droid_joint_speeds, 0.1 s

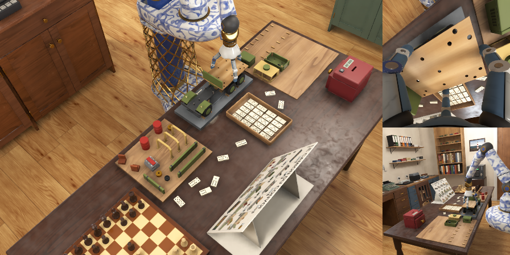R joints 25 27 -1 121 1 32 -55, 411 -170 110, 0 0 -100, 88 48 0, 134, tips 0 -77 147, 65 36 148, -64 36 148. Torso joints 530. Base. Camera 1174 -1209 1398, -42 42 -80, 76 65 -6

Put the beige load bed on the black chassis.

[-0.20, 0.06, -0.23, 0.01, 0.21, -0.06, -0.18, 0.17, 0.000, 0.000, 0.000, 0.000, 0.000, 0.000, 0.000, 0.000, 0.000, -0.003, 0.000, 0.000, 0.00]
